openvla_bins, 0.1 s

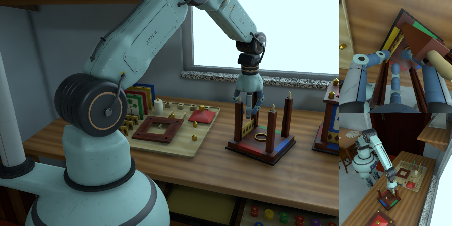R 279 -3 1174, 7 89 45, 76 25 -60, 27, tips 0 -22 146, 18 11 146, -18 11 146. Base. Camera 660, -6 -89 -45

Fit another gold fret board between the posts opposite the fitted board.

126 110 119 128 127 127 49 128 128 128 128 128 128 128 128 128 128 128 128
